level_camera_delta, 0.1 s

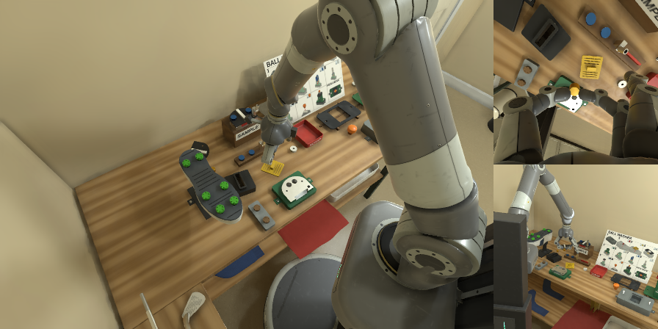R 90 724 571, -1 100 0, 39 0 92, 12, tips 0 -21 158, 30 95 177, 0 15 160, -30 98 175. Base. Camera 875, 0 81 59, 100 0 0

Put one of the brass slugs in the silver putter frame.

R543537483500523499488t500506497i500500500m500492496r500500500 B500500500
